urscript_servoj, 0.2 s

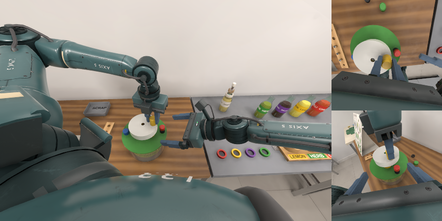R joints 95 10 -118 103 -1 9 -96, 327 182 1041, -19 87 -46, 98 22 1, 110. L joints 113 70 -119 133 -90 79 77, 329 266 1036, 1 -1 -100, 28 -96 1, 26. Torso joints 483. Base. Head 34 46. Camera 96 46 1413, 58 39 -72, 56 -83 0
servoj([1.6562, 0.1732, -2.0622, 1.8017, -0.0088, 0.1515, -1.6754]) # right
rq_move(0) # right
servoj([1.9698, 1.2272, -2.0708, 2.3215, -1.5621, 1.3831, 1.3437]) # left
rq_move(196) # left
set_torso([0.483])
set_base([0.000, 0.000, 0.0000])
set_head([0.5996, 0.7990])

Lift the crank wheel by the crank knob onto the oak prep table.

servoj([1.6582, 0.1713, -2.0626, 1.8017, -0.0080, 0.1504, -1.6739]) # right
servoj([2.0451, 1.2855, -2.0486, 2.2904, -1.4895, 1.4611, 1.2354]) # left
rq_move(254) # left
set_base([0.000, 0.000, 0.0001])
